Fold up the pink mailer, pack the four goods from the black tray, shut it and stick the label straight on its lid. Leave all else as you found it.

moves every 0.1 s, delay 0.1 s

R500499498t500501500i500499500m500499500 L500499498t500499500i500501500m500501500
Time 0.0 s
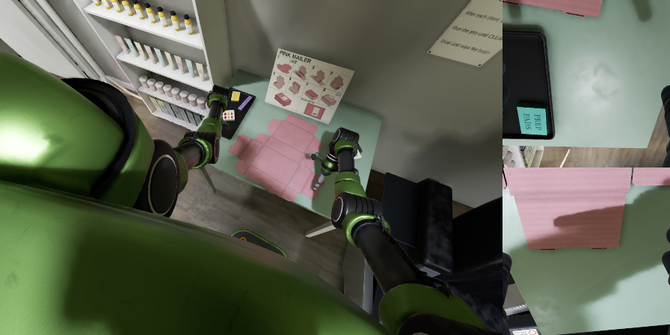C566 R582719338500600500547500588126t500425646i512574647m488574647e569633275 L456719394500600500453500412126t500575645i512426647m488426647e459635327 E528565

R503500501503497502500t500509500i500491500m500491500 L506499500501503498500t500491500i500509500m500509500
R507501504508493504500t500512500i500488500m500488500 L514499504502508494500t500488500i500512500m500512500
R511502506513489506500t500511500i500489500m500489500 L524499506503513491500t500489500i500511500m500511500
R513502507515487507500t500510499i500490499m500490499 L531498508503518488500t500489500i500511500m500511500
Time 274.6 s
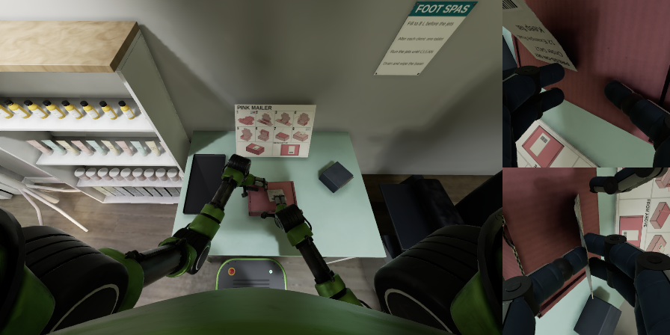C560 R528707328496560580497420560000t500494644i512505646m488506646e568651218 L509719347564577498423564504033t500524644i512474646m488474646e454653269 E500560

hold
R500499504
hold
Lt500534502
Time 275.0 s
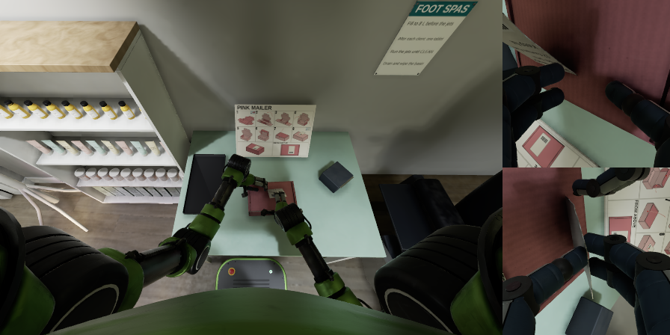C560 R528705330496557582497418557000t500494644i512505646m488506646e568651218 L509719347564577498423564504034t500525644i512474646m488474646e453653269 E500560

hold
R500500502 L500512498
R500497506 L499505498
R500493511 L499497498
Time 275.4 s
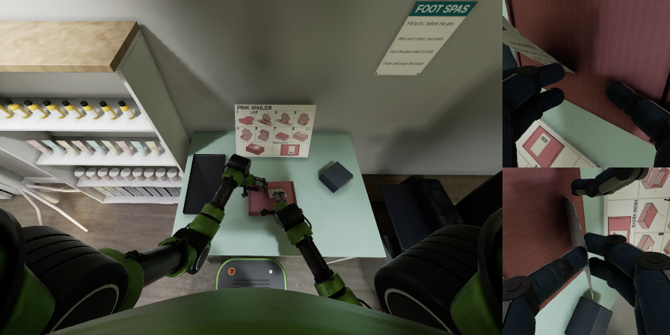C560 R528705331496557582497418557000t500494644i512505646m488506646e568651218 L509719347564577498423564504034t500525644i512474646m488474646e454653269 E500560

R500493516 L498490498
R499495518 L496485498
R498500517 L496488498t500519500
R498504514 Lt500510500
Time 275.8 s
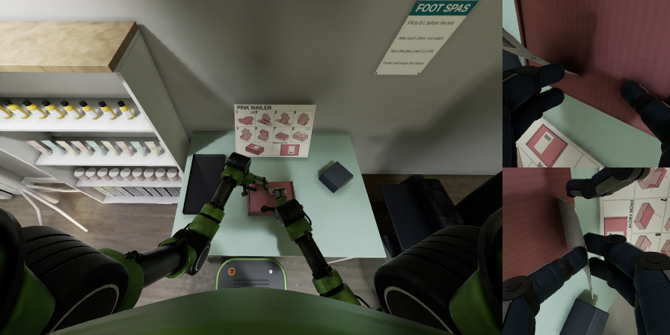C560 R528703334496557582497418557000t500494644i512505646m488506646e564652221 L509714345564577498423564503054t500545647i512474646m488474646e453653267 E500560

R499507506 L498498498t500500501
R500509498499500500500 Lt500494500
R500511491498500500500 Lt500489499
R500512488 L502499499t500483498
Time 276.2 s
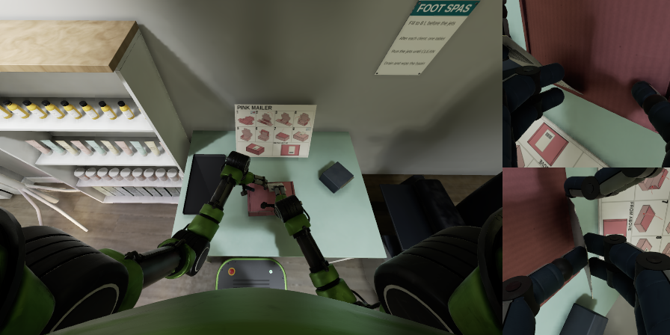C560 R528705336496557582497418557000t500494644i512505646m488506646e564653222 L509713345564577497423564503057t500548648i512474646m488474646e453653266 E500560

R500513487497500500500 L511500501t500484498
R500514487497500500500 L522500504t500488499
R500515488497500500500 L530500507
R501516489497500500500 L534500508
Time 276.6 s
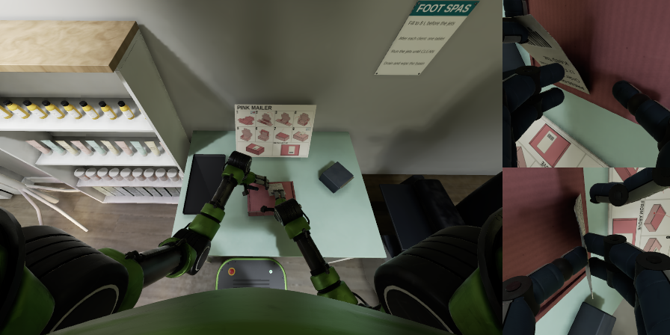C560 R528709333496560580497420560000t500494644i512505646m488506646e565652220 L512714346564577497424564503038t500529646i512474646m488474646e455652269 E500560

R501516490497500500500 L536500508
R500517490497500500500 L536500508
R500517491497500500500 L536500507
R499516493497500500500 L534500507
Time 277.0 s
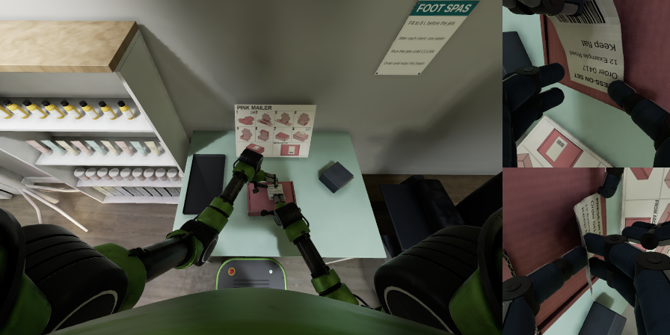C560 R528715329496563578497422562000t500494644i512505646m488506646e565652220 L524714349564577497423564503036t500527646i512474646m488474646e461649275 E500560

R500512495 L524500505
hold
hold
hold
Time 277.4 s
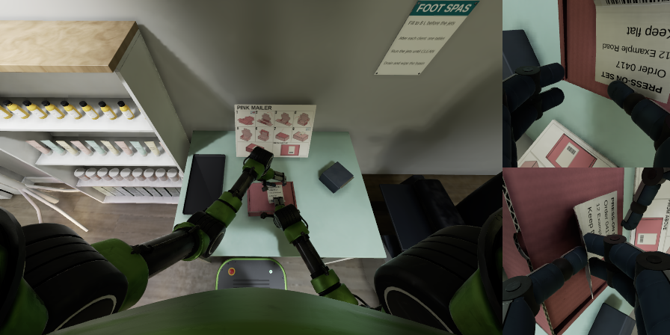C560 R528718328496564577497423564000t500494644i512505646m488506646e565652220 L531714350564577497423564503036t500527646i512474646m488474646e464647278 E500560

R499500499 L500499499
hold
hold
hold
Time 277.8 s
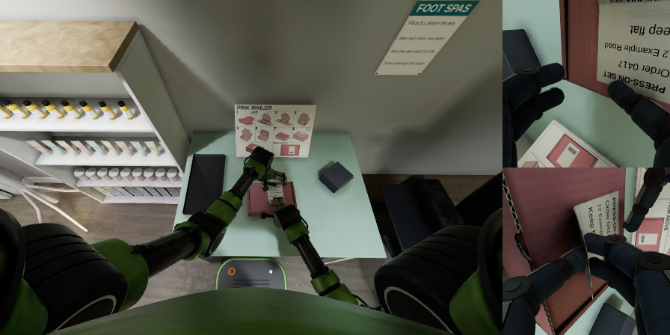C560 R528719328496564577497423564000t500494644i512505646m488506646e565652220 L531714350564577497424564503036t500527646i512474646m488474646e464647278 E500560

R499499498
R498499497
hold
hold
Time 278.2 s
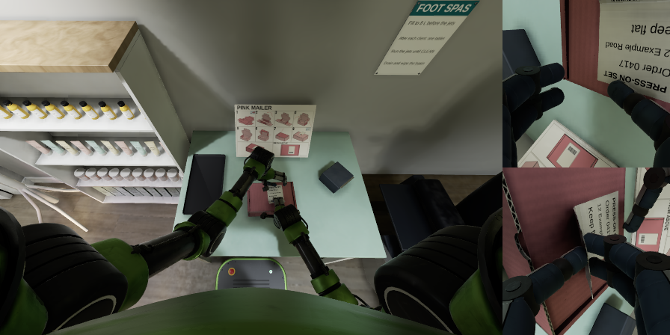C560 R528719328496564576497423564000t500494644i512505646m488506646e565652220 L531714350564577497424564503036t500527646i512474646m488474646e464647278 E500560

hold
L499505499
L499510500
L498514500
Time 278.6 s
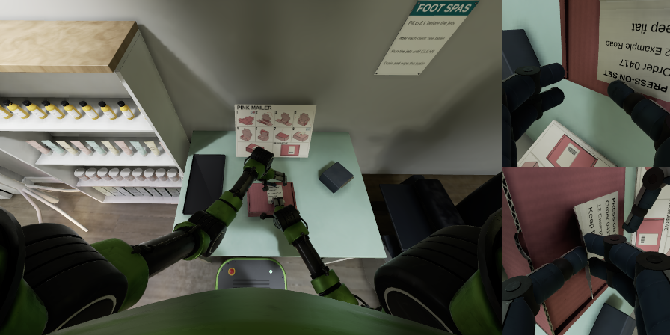C560 R528719328496564577497423564000t500494644i512505646m488506646e566652220 L531715351564576497424564503036t500527646i512474646m488474646e464647279 E500560

Rt500526483i500474483 L498514499
L498510494
L499506487
L500504482
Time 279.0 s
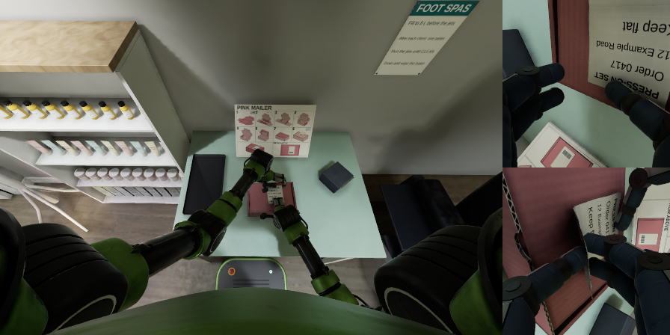C560 R528719328496564576497423564000t500494644i512505646m488505645e566652220 L531718350564576497424564503032t500523645i512474646m488474646e464647278 E500560

L500503480t500505501
L500502479t500506501
L500502480t500507501
L500505484
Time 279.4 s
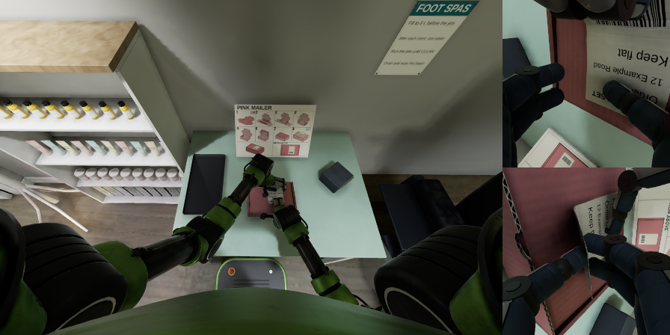C560 R528719328496564577497423564000t500494644i512505646m488505645e566652220 L531719345564577498424564504032t500523644i512474646m488474646e463649275 E500560

L499507489t500508502
L499507493t500509502
L500507495t500510503
Lt500512503
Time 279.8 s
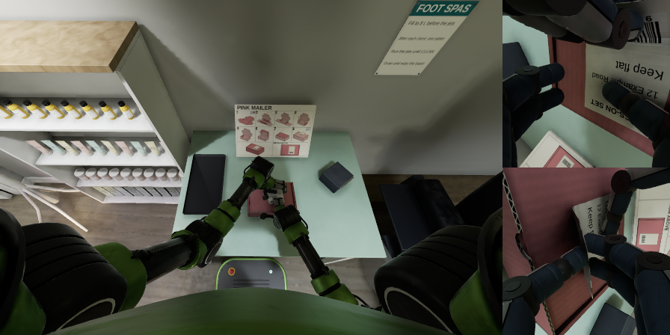C560 R528719328496564576497424564000t500494644i512505646m488505645e566652220 L531719343564576498424564504031t500522644i512474646m488474646e462650272 E500560

L500506495t500513503
Lt500514503
Lt500515503
Rt500521489i500480489m500482491 Lt500516504
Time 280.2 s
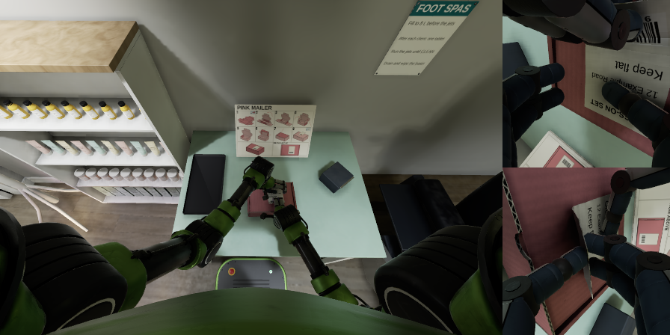C560 R528719328496564576497424564000t500494644i512505646m488505645e566652220 L531719343564577498424564504031t500522644i512474646m488474646e462650273 E500560

Rt500507497i500493497m500494497 Lt500517504
Rt500499500i500501500m500501500 Lt500518504
Rt500498500i500502500m500502500 Lt500519503
Rt500497500i500503500m500503500 Lt500519503
Rt500496500i500504500m500504500 Lt500520503
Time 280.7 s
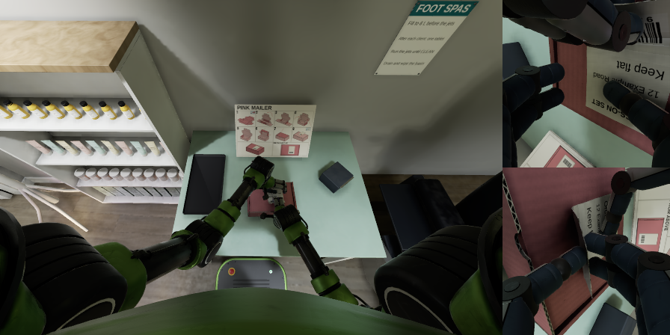C560 R528719328496564577497423564000t500493644i512507647m488507646e566652220 L531719343564577498424564504032t500523644i512474646m488474646e462650273 E500560

Rt500485501i500513500m500512501 Lt500521503
Rt500483501i500513500m500512501
Rt500482501i500510500 Lt500522503
Rt500487500 Lt500522503
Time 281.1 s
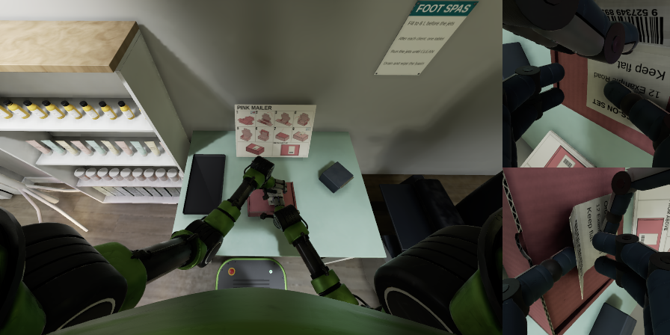C560 R528718328496564577497423564017t500482645i512516647m488516647e566652220 L532719343564576498424564504033t500524645i512474646m488474646e462650273 E500560

R500499500 Lt500523503
Rt500494501
R500499499t500496501 Lt500524503
R500498500t500497502 Lt500525503
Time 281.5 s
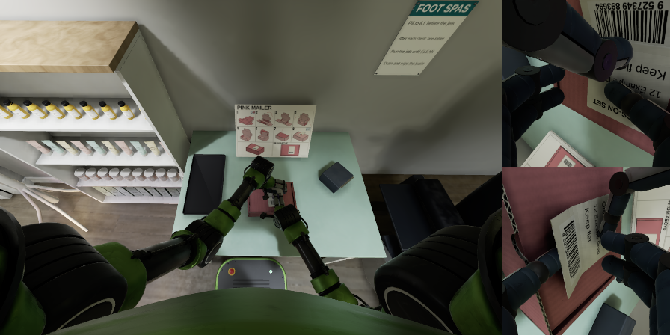C560 R528718328496564577497423564030t500473644i512521647m488521647e566652220 L532718343564576498424564504033t500524645i512474646m488474646e462650273 E500560

R500498500t500498502
R500497501t500499502 Lt500526503
R500497502t500500501
R500497502t500502500 Lt500526503
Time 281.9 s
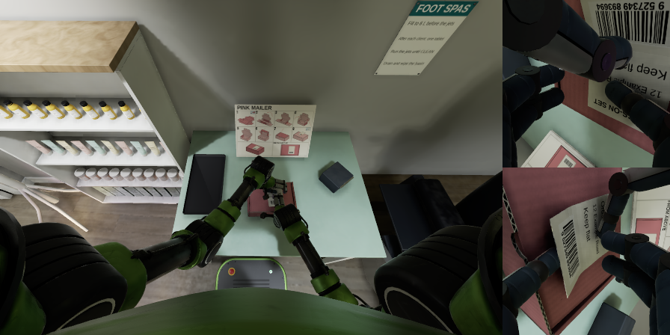C560 R528718328496564576497423564031t500472646i512521647m488521647e566652221 L532718343565576498424565504034t500525645i512474646m488474646e462650273 E500560

R500497503t500503500
Rt500503500 Lt500526502
Rt500503500 Lt500526502
Lt500527502
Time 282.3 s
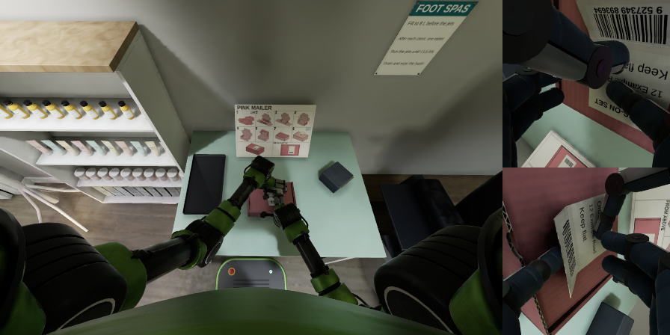C560 R528717329496564577497423564028t500475646i512521647m488521647e565652221 L532718343565576498424565504035t500526646i512474646m488474646e462650273 E500560

Rt500502499
hold
hold
Lt500528502
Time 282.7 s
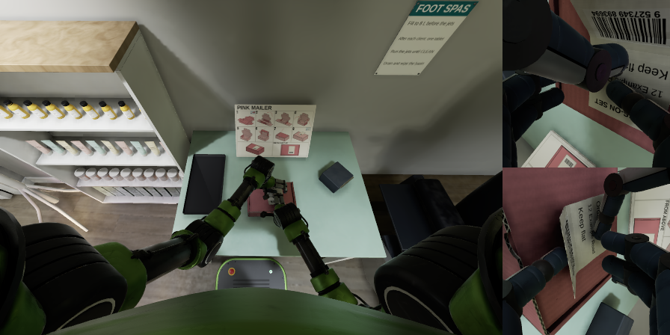C560 R528717329496564577497423564026t500477645i512521647m488521647e565652221 L532718343565576498424565504035t500526646i512474646m488474646e462650273 E500560

hold
R500499497
R500499495
R500499493 Lt500528501
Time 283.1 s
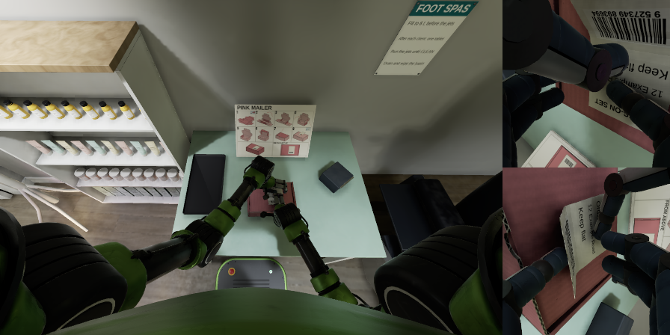C560 R528717329496564577497423564027t500477646i512521647m488521647e565652221 L532718343565576498424565504035t500526646i512474646m488474646e462650273 E500560

R500499492 Lt500529501
R500499490
R500499489t500503499
hold
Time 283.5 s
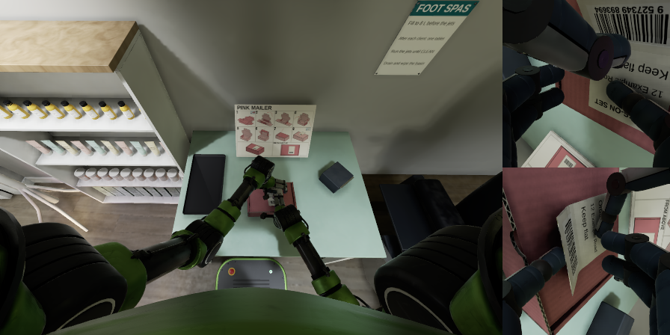C560 R528717327496564577497423564028t500476646i512521647m488521647e566652219 L532718343564577498424564504036t500527645i512474646m488474646e462650273 E500560

hold
hold
Rt500503499
Rt500503498
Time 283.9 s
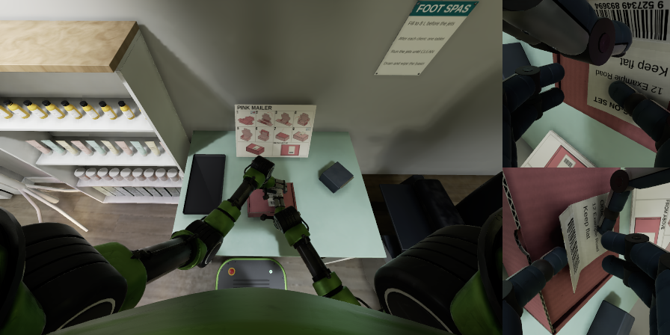C560 R528717326496564577497423564027t500477646i512521647m488521647e567651219 L532718343564577498423564504037t500528645i512474646m488474646e462650273 E500560

hold
L499511496
L499512496
L499514496
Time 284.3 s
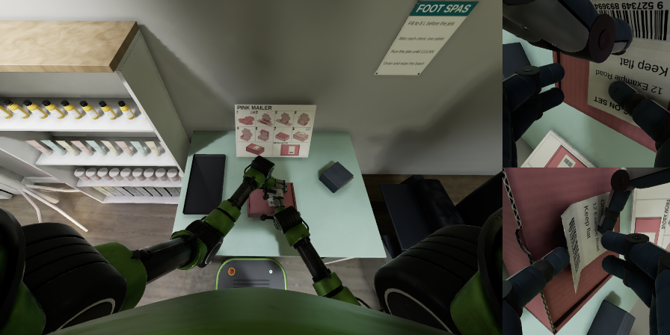C560 R528717326496564577497423564026t500478645i512521647m488521647e567651219 L532718343564577498423564504037t500528645i512474646m488474646e462650273 E500560

R500499496 L499515496t500526502
R500499494 L499515496
R500499493
R501499491 L500515496
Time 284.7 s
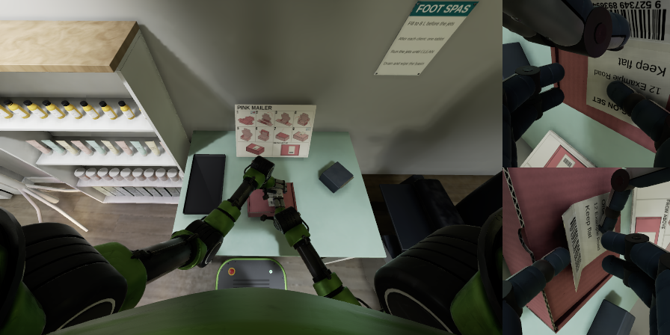C560 R528717326496564577497423564026t500478645i512521647m488521647e568651218 L531718343564577498423564504035t500526645i512474646m488474646e462650273 E500560

R501499491t500501500
R501499491
Rt500499501
hold
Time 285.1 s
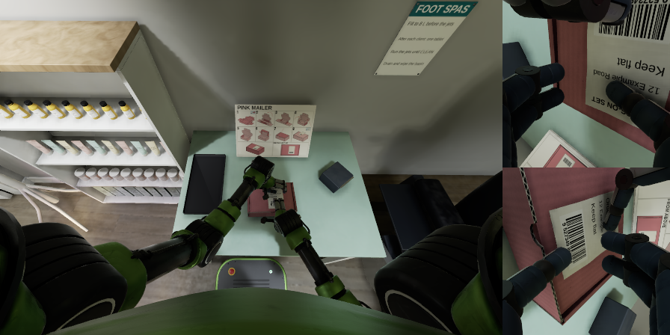C560 R529716323496564577497423564025t500479645i512521647m488521647e569651218 L532718344564577499423564504035t500526645i512474646m488474646e463650274 E500560

hold
R500500501
hold
R500498503503495500500t500505500i500495500m500494500 L500513496t500529502
R499496507507486501500 L500512497
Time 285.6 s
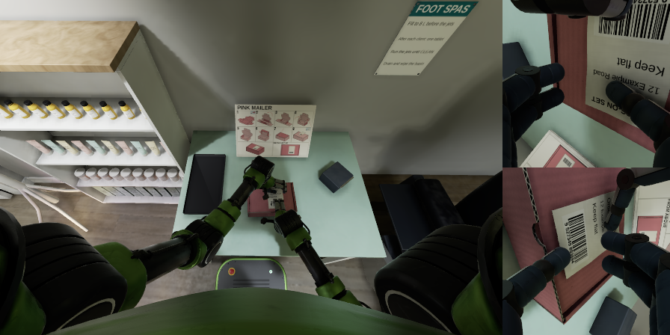C560 R528716323496564577497423564025t500478646i512521647m488521647e569650217 L532718344564577499423564504035t500526645i512474646m488474646e463650274 E500560

R499495514509483501500t500505500i500495500m500495500 L500511498
R498496521507487501500t500507497i500494498m500494498
R498501525t500501500i500499500m500499500
R498508526
